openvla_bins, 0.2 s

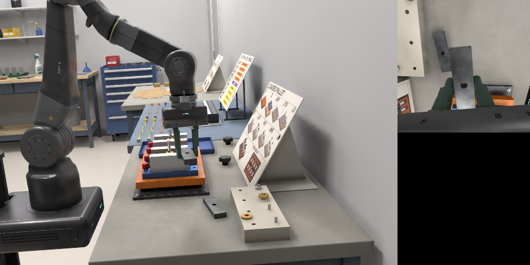R -30 52 1099, 6 97 22, -98 10 -15, 32. Base. Camera 454, -6 -97 -23

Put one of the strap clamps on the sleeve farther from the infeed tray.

115 103 159 128 135 130 46 128 128 128
